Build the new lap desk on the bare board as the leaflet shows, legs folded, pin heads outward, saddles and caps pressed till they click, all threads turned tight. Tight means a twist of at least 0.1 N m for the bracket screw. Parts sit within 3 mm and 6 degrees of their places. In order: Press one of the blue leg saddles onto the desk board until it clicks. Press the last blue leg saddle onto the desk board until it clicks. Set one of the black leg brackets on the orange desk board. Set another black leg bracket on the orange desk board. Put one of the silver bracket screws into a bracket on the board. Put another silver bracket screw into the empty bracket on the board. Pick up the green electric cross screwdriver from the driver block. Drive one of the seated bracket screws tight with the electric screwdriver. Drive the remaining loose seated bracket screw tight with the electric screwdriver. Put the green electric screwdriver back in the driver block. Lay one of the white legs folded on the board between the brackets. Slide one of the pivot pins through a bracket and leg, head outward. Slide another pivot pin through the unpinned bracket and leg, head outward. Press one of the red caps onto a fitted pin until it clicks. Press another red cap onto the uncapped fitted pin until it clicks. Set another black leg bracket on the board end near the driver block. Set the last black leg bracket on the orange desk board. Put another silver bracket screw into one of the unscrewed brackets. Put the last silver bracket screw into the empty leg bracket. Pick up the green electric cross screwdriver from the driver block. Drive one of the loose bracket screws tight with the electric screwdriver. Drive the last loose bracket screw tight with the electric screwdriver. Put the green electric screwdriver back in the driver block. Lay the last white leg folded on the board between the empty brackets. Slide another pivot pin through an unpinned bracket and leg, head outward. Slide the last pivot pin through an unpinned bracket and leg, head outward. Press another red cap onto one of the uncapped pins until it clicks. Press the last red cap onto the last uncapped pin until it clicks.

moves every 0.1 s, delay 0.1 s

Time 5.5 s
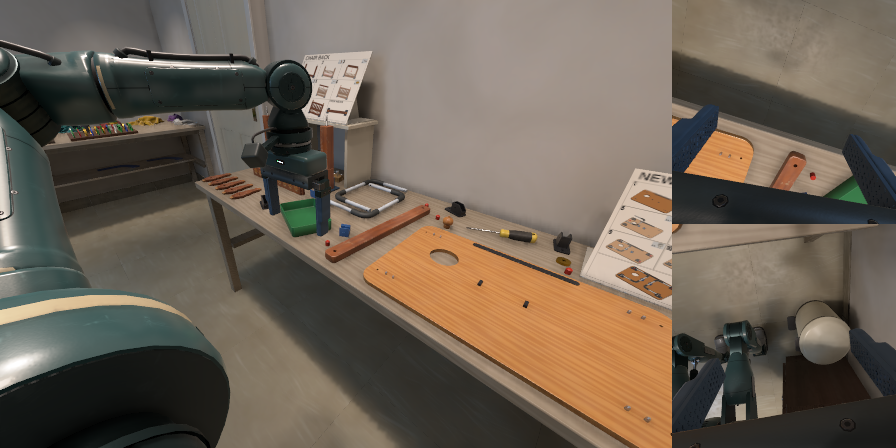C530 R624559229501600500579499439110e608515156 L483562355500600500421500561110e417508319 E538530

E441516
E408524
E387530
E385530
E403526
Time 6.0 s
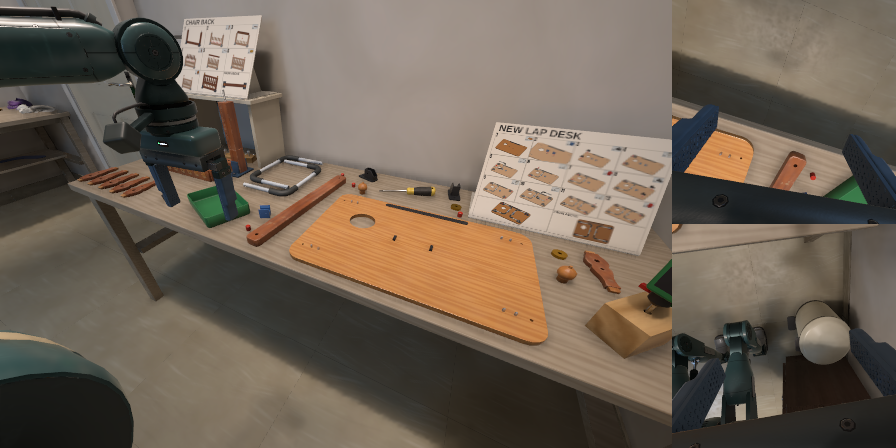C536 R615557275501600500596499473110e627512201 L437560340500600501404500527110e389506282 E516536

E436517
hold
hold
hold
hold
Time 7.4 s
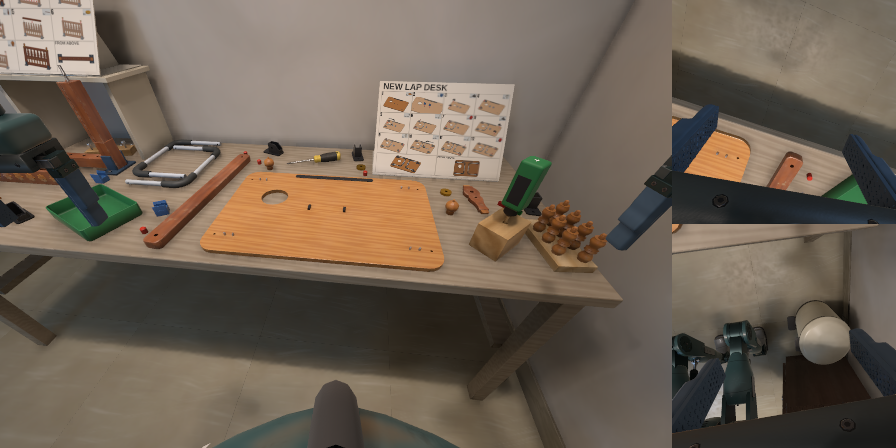C540 R598555305501600500600499501110e629511238 L407558317500600501400501498110e378505247 E500540

L485502493501495498500e493508487
L484503491501495498500e493510485
L484504490501495497500e492513484
L484505490501495497500e492515484
L485508490500495496500e491518484
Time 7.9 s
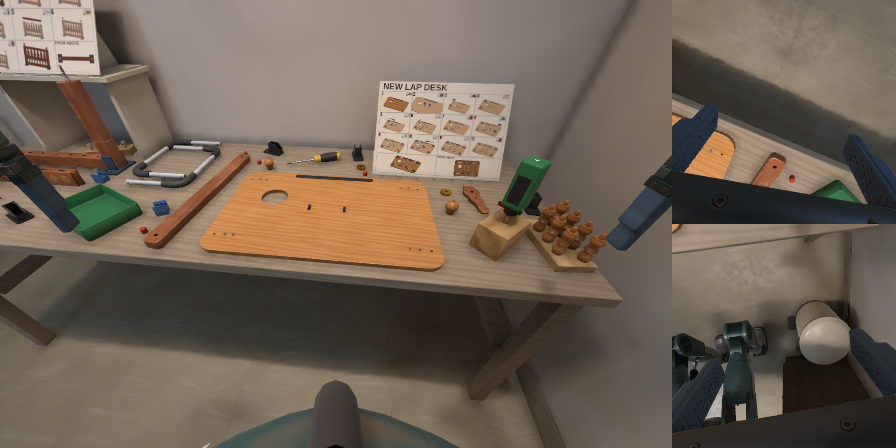C540 R598555305501600500600499501110e629511238 L399559312504600503401505489110e374510240 E500540

L487511490500495496500e492520486
L490512491500496495500e492522488
L493514492500497495500
L497515493500499494500e492527492
L501516495500500494500e493529497
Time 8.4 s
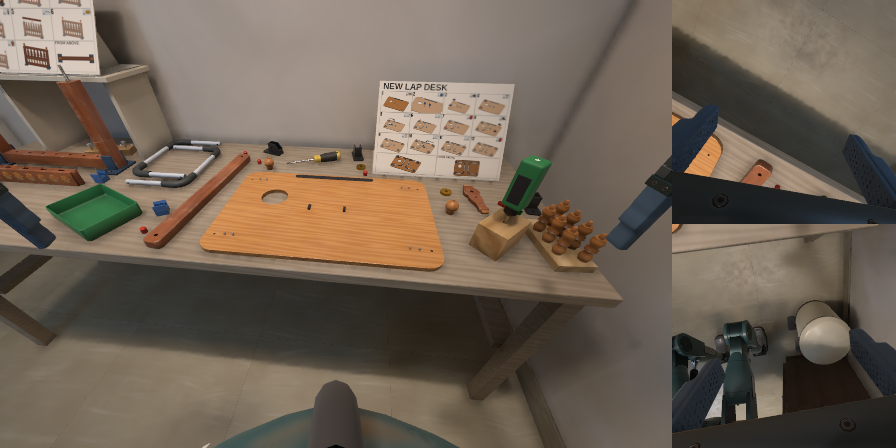C540 R598555305501600500600499501110e629511238 L393565308513599504403513482110e370521233 E500540

L505516498500501494500e494529500
L509517501499503494500e496526507
L513516504499505495500e496526509
L516515506499506496500e497526514
L519512507500507497500
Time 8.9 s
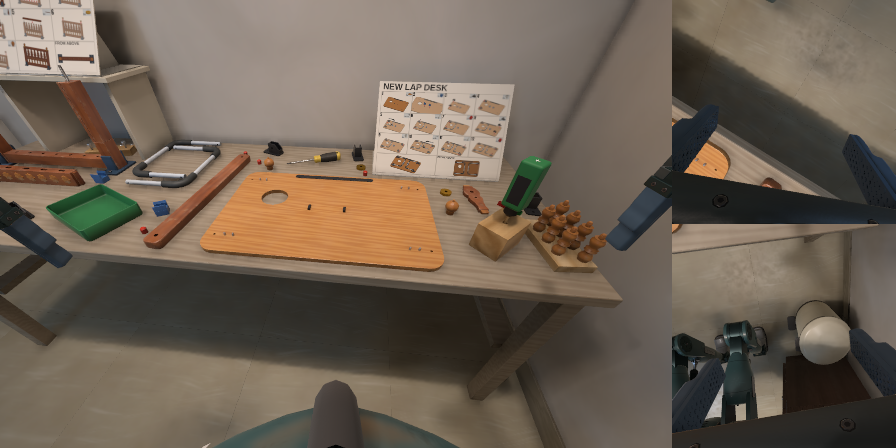C540 R598555305501600500600499501110e629511238 L397574307523597503404524486110e367536234 E500540

L521510508500508498500e501520519
Re500499500 L523507510500509499500e502516522
L524505511500509500500e502512524
Re499500500 L525502512501511502500e504508527
L525500511501511503500e504503527
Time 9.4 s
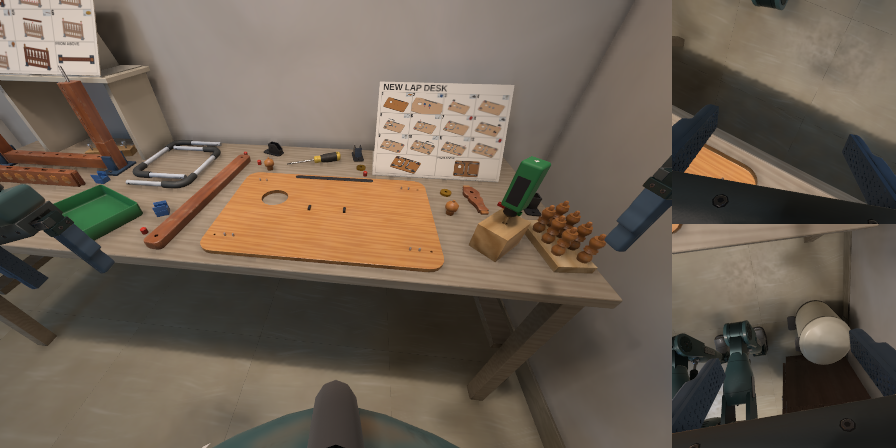C540 R598556305501600500600499501110e629511238 L408579312527596499404527500110e367546244 E500540

L521498510501510504500e505500525
L520497509501510505500e505496524
L517496509502509506500e505494521
L515495507502508506500e506492521
L513494506502507506500e506492519
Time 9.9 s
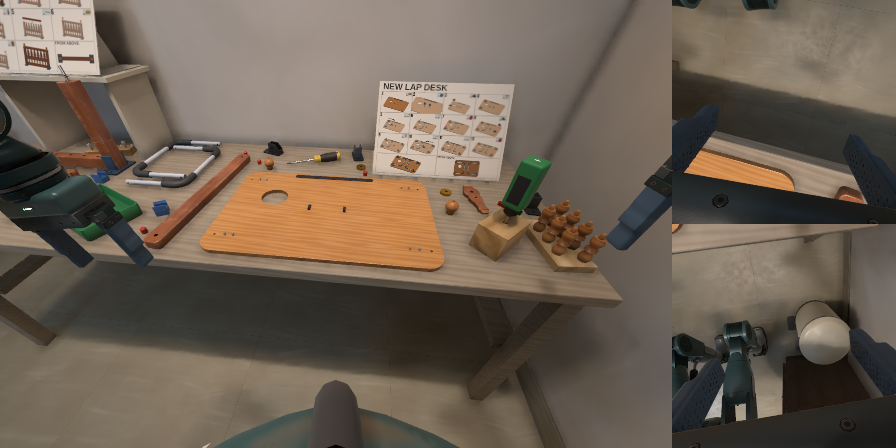C540 R598555305501600500600499501110e629511238 L419577317518598497403518518110e370545258 E500540

Re500500500 L511494506502507506500e507490517
L509494505501506506500e506490514
L507495505501505506500e505489511
L506495504501504505500e505490510
L504496503501503504500e504491507
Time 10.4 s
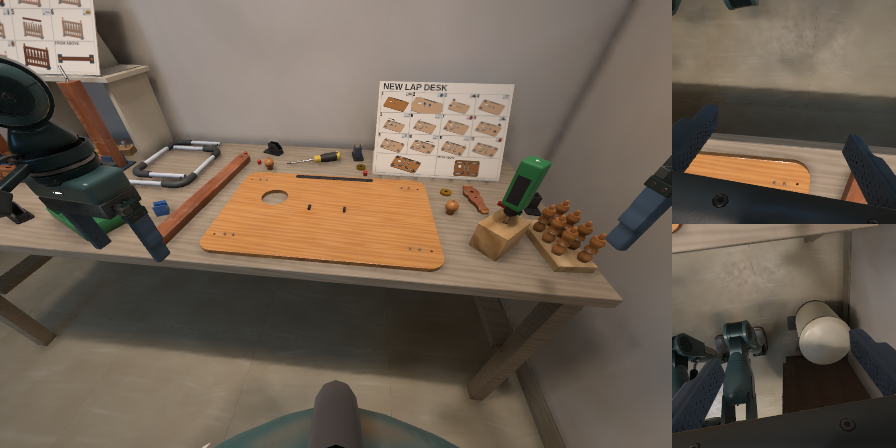C540 R598555305501600500600499501110e629511238 L425574320506600498405506530110e374540266 E500540

L503496502501502504500
L502497501501501503500
L501499501501501501500
hold
L500500500
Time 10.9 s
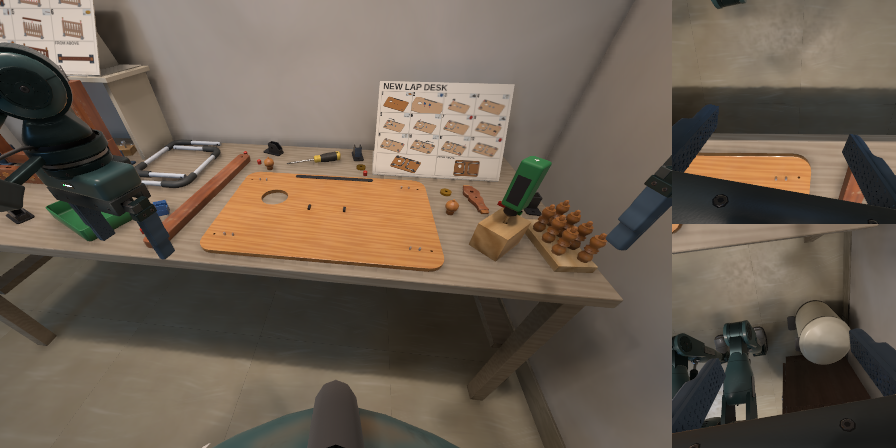C540 R598555305501600500600499501110e629511238 L426572321500600500406500534110e375537269 E500540

hold
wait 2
R501501500
R503502500500499501500
R506504499501498502500
R508506499501497503500e506513494
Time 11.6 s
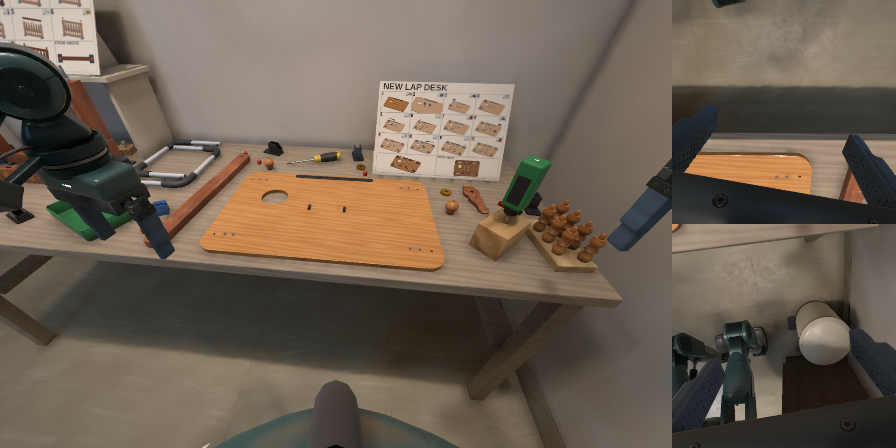C540 R598556305500600500600500502110e630511238 L426572321500600500406500534110e375537269 E500540

R510509499501496504500e506514493
R510512500502495505500e506518494
R510515501502493506500e508525495
R508518502502491506500e508529498
R505522504502489507500
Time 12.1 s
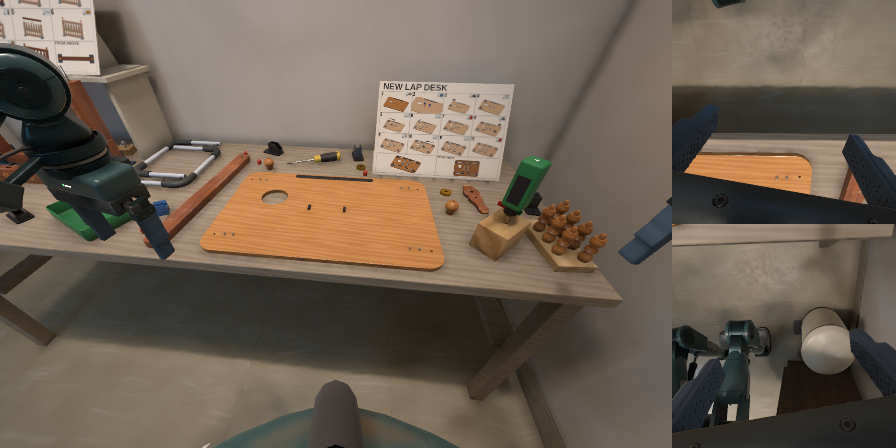C540 R604562305491600503599509511110e633521234 L426572321500600500406500534110e375537269 E500540

R500525507502487508500e507536504
R495527510503485508500e505536511
R488529513503482507500e503538516
R481529517503480507500e500537523 Le501500500
R474528520503478506500e498534529
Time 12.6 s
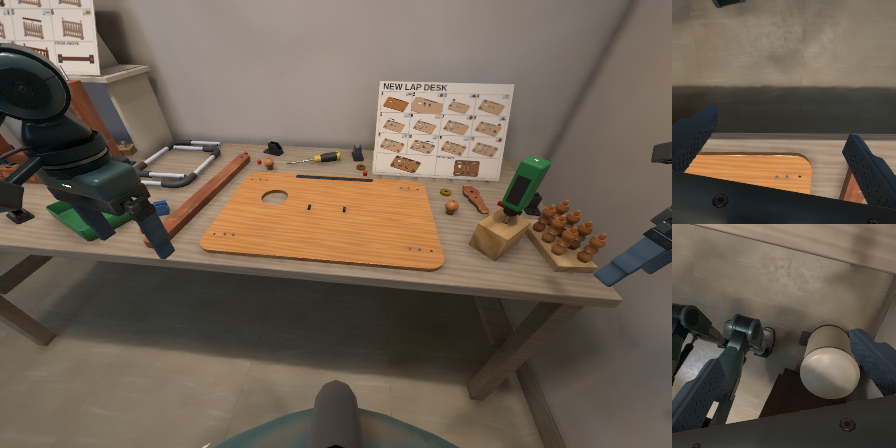C540 R601576310476597503590521538110e636539238 L426572321500600500406500534110e375537269 E500540

R468524522505476505500e493529535
R464520523505473503500e491525537
R461517523505472501500e488519540
R459513523506472498500e485510543
R459509521506472496500e483503543
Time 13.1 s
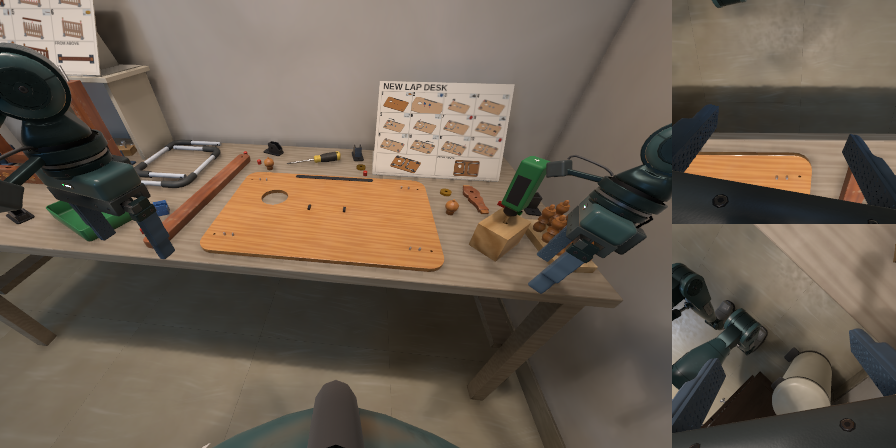C540 R583587322470595497561522576110e632554257 L426572321500600500406500534110e375537269 E500540

R462505520506472495500e481498542
R465503518506473494500e481493538
R469501516506475492500e481490534
R473499514506478491500e481485531
R477498512505480491500e482485527
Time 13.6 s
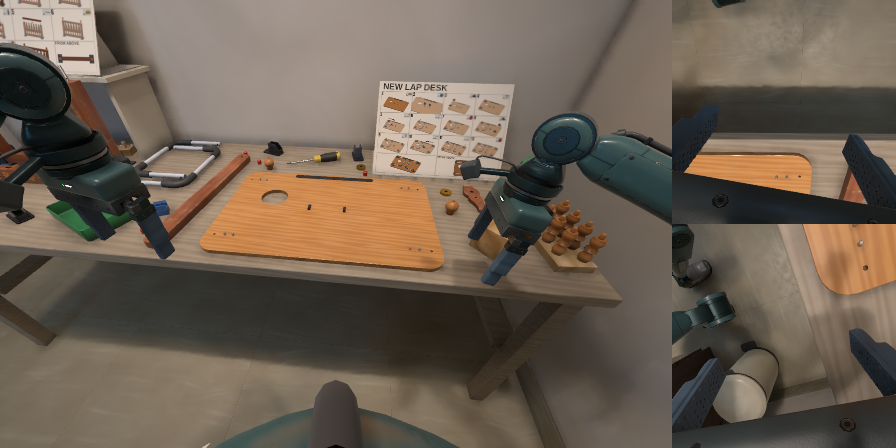C540 R565589332484599495519508598110e622553278 L426572321500600500406500534110e375537269 E500540

R482497510504483492500e484486521 Le500497499
R486496509504486493500e486487517
R490497507503489494500e490487512
R493498505502492495500e493491508
R496498503501495497500
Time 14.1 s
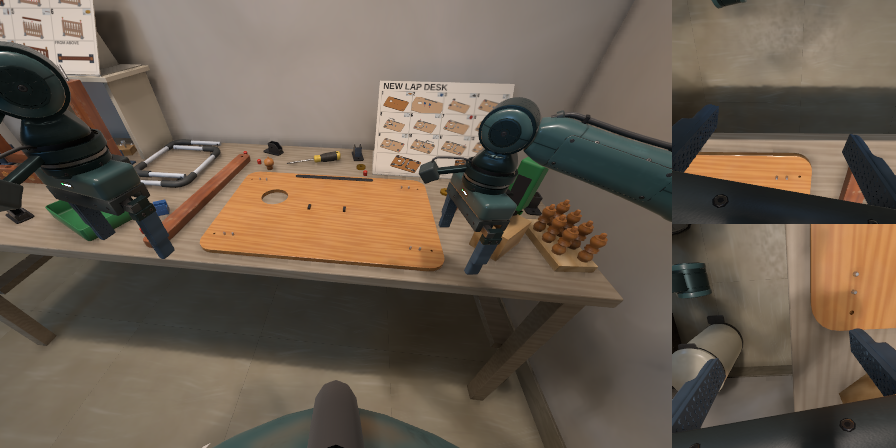C540 R557587336498600499493501600110e614545289 L426572321500600500406500534110e375536269 E500540

R499499501501498499500
hold
hold
hold
B501501500
B506505498
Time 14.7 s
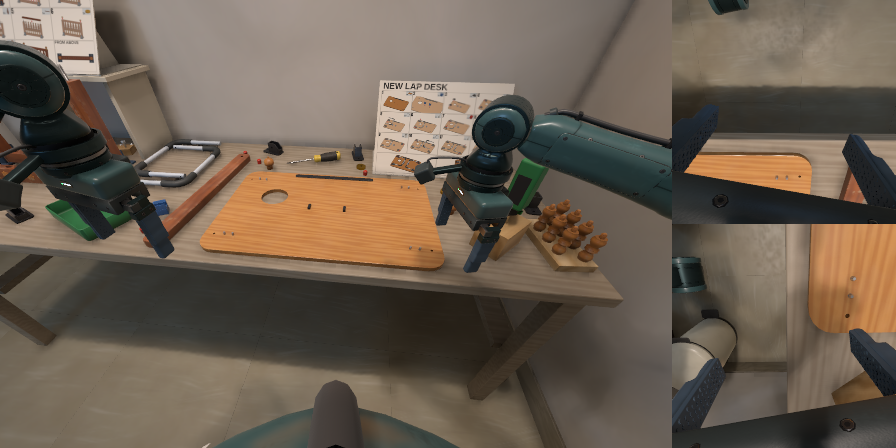C540 R556587337500600500490500600110e613544290 L426572321500600500406500534110e375536269 E500540

B513511495
R499500501 B521519491
B528525488
B533529486
B537532485
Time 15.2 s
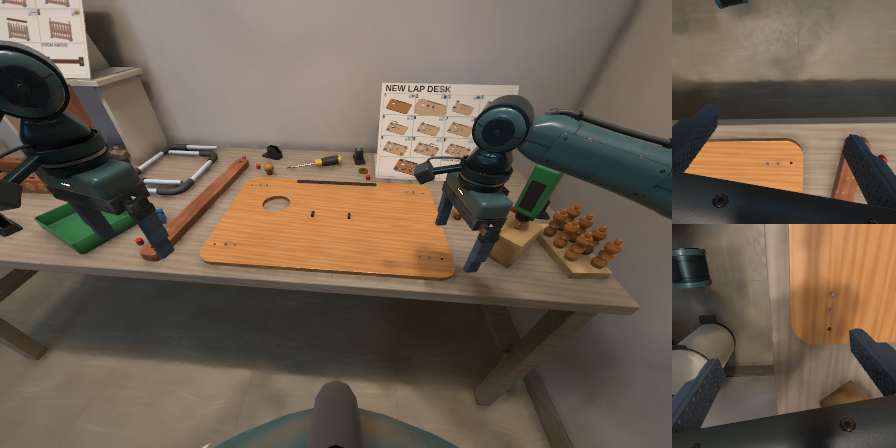C540 R556587337500600500490500600110e614544289 L426572321500600500406500534110e376536266 E500540

B539534485
B540535484
B539534484
B536531485
B531527488
